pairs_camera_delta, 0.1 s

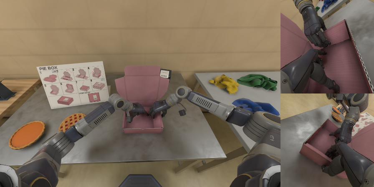R 114 152 668, -1 71 71, -100 1 -2, 36, tips 15 24 124, 21 74 125, 4 75 125, -13 73 121, -27 73 109. L -10 162 689, 0 70 71, -91 30 -29, 76, tips 20 17 121, 24 -113 121, 5 -34 76, -9 -33 67, -20 -34 61. Base. Head 0 45. Camera 612, 0 -71 -71

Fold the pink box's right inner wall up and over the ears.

R: position x=+5 y=+5 z=+5 rotation rx=-0.1 ry=+3.9 rz=-3.9 grip=-7 thumb thumb_x=+0 thumb_y=+5 thumb_z=-1 index index_x=+0 index_y=-4 index_z=-1 middle middle_x=+0 middle_y=-1 middle_z=+0 ring ring_x=+0 ring_y=-1 ring_z=+0 little little_x=+0 little_y=-2 little_z=+0 | L: position x=+0 y=+7 z=+3 rotation rx=-0.2 ry=-0.3 rz=-0.5 grip=-15 thumb thumb_x=+8 thumb_y=-4 thumb_z=+1 index index_x=+0 index_y=+2 index_z=+1 middle middle_x=+0 middle_y=+0 middle_z=+0 ring ring_x=+0 ring_y=+0 ring_z=+0 little little_x=+1 little_y=+0 little_z=+0 | base forward=+0 left=+0 turn_left=+0.0
